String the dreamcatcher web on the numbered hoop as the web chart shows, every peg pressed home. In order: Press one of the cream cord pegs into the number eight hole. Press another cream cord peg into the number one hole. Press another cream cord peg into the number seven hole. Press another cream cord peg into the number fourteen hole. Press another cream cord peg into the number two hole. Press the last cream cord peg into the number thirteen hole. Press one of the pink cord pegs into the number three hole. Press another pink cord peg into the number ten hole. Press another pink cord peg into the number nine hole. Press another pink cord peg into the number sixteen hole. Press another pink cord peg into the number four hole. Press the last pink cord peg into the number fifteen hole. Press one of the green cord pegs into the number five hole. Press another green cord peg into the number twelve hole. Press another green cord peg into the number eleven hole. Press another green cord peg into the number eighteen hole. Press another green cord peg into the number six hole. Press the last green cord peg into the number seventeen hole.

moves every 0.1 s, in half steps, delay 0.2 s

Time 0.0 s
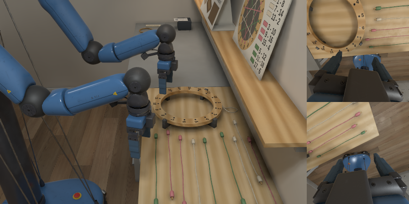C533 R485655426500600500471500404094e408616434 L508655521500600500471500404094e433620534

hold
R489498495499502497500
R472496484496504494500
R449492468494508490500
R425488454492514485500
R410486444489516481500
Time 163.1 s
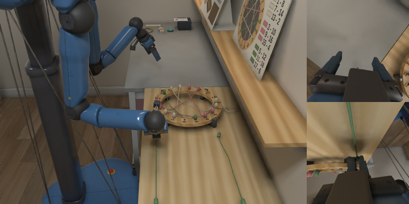C533 R497696500500573568401510489013e421657486 L496673644540589524547503412094e419658584

R504452542487452453500
R504456547487454455500
R503464553487454455500
R504474560487454453500
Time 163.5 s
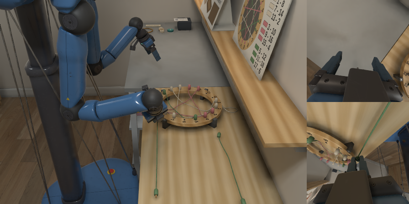C533 R497684508505580560420539454013e418656484 L496673644540589524547503412094e419658584

R504482564487454453500
R505488565487454453500
R505492565487454453500
R505496567487454453500
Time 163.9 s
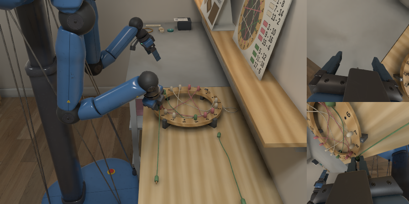C533 R498678520513584553458553427013e416656478 L496673644540589524547503412094e419658584

R505500567487454453500
R506502568487454453500
R506502568487454453500
R506504568487456455500
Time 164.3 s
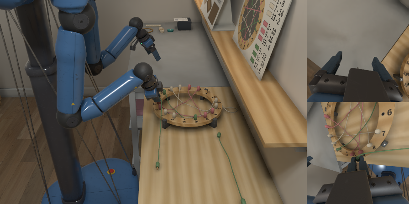C533 R499677535524583551506551414013e418656471 L496673644540589524547503412094e419658584

R505508567485456454500
R505512567486454453500
R505522563487454453500
R503530553488456456500
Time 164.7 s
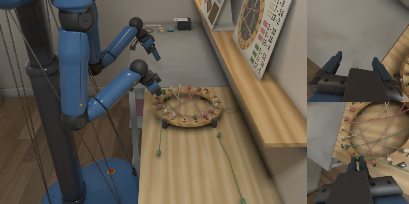C533 R501678548534579551545534418013e424657469 L496673644540589524547503412094e419658584

R502532532491468469500
R501530512494480481500
R502520501
R500510500499498497500
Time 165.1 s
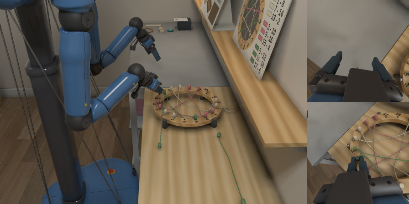C533 R502683561541572556578504438013e426657469 L496673644540589524547503412094e419658584

R500504500
hold
hold
hold
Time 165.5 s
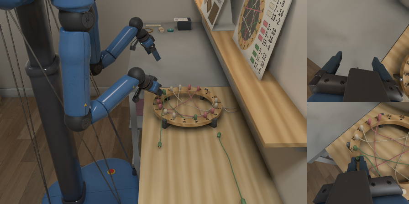C533 R502686562542571557581499441013e426657468 L496673644540589524547503412094e419658584

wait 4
R500506500
R500510500
R500510500
R500508500
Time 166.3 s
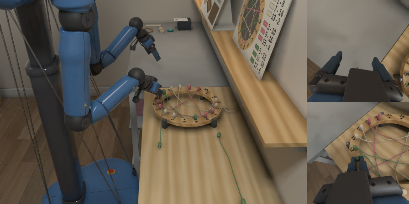C533 R502687562542571557581500441013e426657468 L496673644540589524547503412094e419658584

R500508500
R500506500
hold
hold
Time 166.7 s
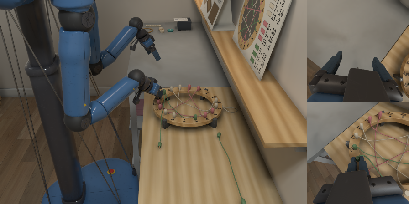C533 R502689562542571557581500441013e426657468 L496673644540589524547503412094e419658584

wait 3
R498506499
R498510499
R498516499
R499518497
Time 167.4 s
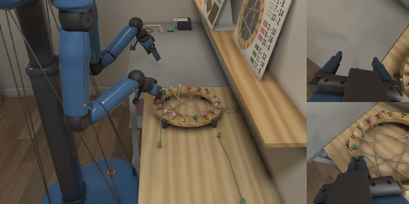C533 R502689562542570557581500441013e425657468 L496673644540589524547503412094e419658584

R499520497
R499522497
R501516498
hold
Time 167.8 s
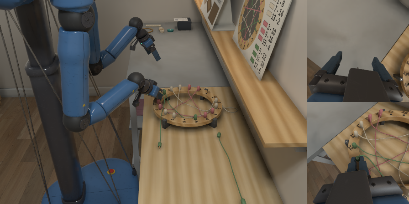C533 R502691562543570558581500441013e425656467 L496673644540588524547503412094e419658584

R501510498
R500504500
hold
hold
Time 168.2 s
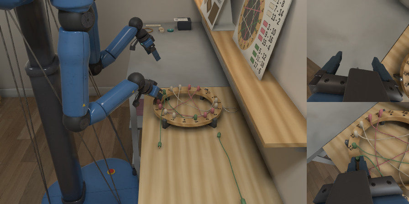C533 R502691562543569558581500441013e425656467 L496673644540588524547503412094e419658584

hold
hold
hold
R500500500500500500500
hold
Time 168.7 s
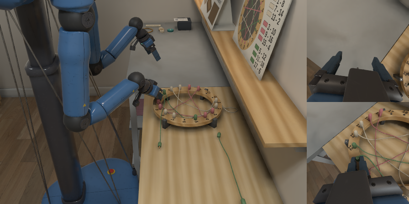C533 R502691562542570557581500441013e425657467 L496673644540588524547503412094e419658584

hold
hold
R500500500500500500510
hold
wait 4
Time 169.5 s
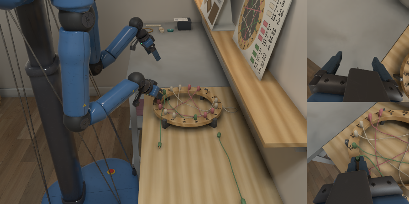C533 R502691562542570557581500441020e425657467 L496673644540589524547503412094e419658584

R497494496500500500513
R490480484501500498500
R484468465496496491500
R482466446478484478500
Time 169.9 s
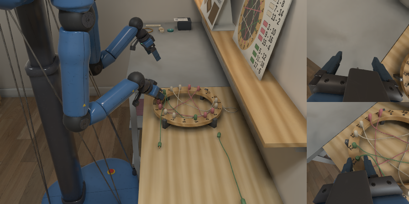C533 R501690561542570557581500441036e425656467 L496673644540589524547503412094e419658584

R489470432459476466500
R499482421448476465500
R508492417443480471500
R512498412438482476500
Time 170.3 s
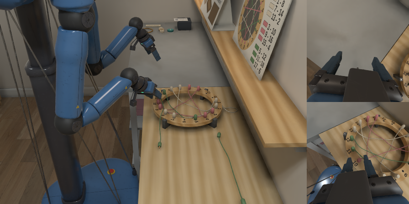C533 R498683548549573548585473455036e420654460 L496673644540588524547503412094e419658584

R511500411436482479500
R510500409436484484500
R511502407434486489500
R509502406432488493500
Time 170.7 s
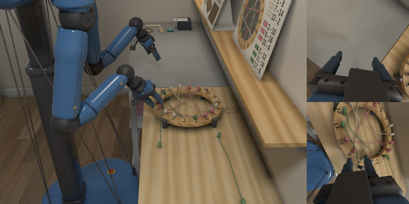C533 R500683529556580520583445486036e417653457 L496673644540589524547503412094e419658584

R508502408431490499500
R508504408432494506500
R507508410432498511500
R504514412432502515500
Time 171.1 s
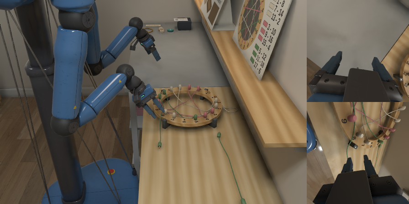C533 R501683509558580485581446522036e418653457 L496673644540589524547503412094e419658584

R502520420434504521500
R499528430436506526500
R497532447444506528500
R499530470460504522500
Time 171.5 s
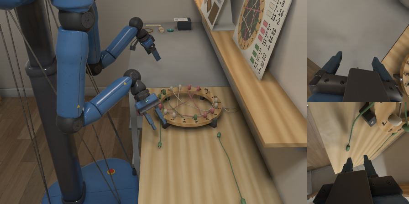C533 R501687491546571447587474542036e420655462 L496673644540589524547503412094e419658584

R499524488475500514500
R497512496487500507500
R498502499
hold
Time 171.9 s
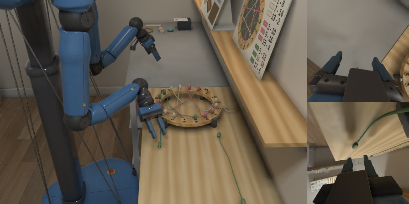C533 R501693485535560428590500544036e425657469 L496673644540589524547503412094e419658584

hold
hold
R500522500502502501500
R500542500
R500542500500502500500
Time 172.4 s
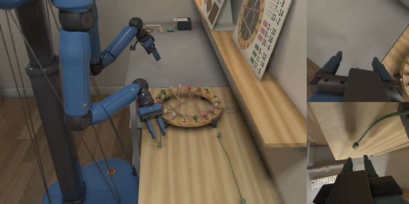C533 R501693485535560428590500543036e426657469 L496673644540589524547503412094e419658584

R499534502
R501522503
R500512500500500500464
R500504500
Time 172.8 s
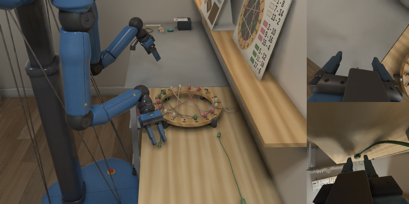C533 R501701485534560428591500542036e426657470 L496673644540589524547503412094e419658584

hold
hold
R500500500
hold
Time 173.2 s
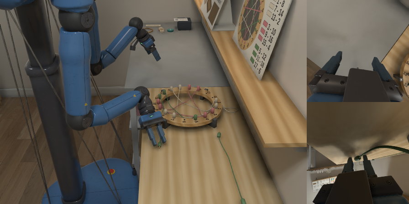C533 R501703485534560427591500542033e427657470 L496673644540589524547503412094e419658584

hold
hold
R500498500503500499500
R500482504510500494500
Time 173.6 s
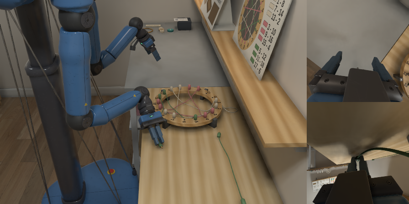C533 R501703485534560428591500542013e427657470 L496673644540589524547503412094e419658584

R499462511521500486500
R500450513533506474500
R500446513545512464500
R500442513550516462500
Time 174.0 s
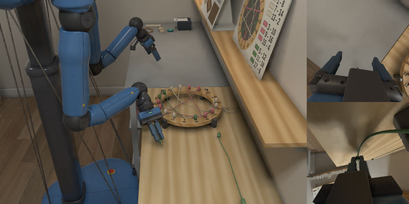C533 R501698487538565435590488541013e425657468 L496673644540589524547503412094e419658584

R501440512549518460500
R503440513547520459500
R504440515546518461500
R504440515548518462500
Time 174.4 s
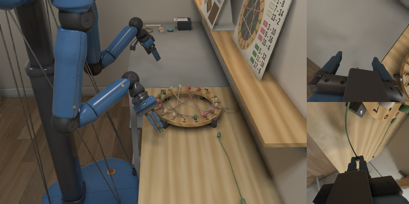C533 R501686489551572452586454522013e417654460 L496673644540589524547503412094e419658584

R504440513549516460500
R506442514549514460500
R508442515551512461500
R509446518552508459500
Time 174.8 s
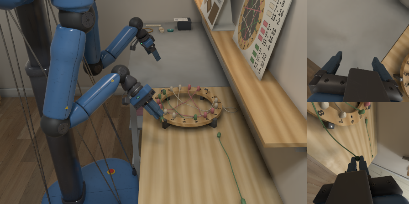C533 R502671493569567472565426485013e411650452 L496673644540589524547503412094e419658584

R509448518550506458500
R510450521550504458500
R512452521550504458500
R513452522551504456500
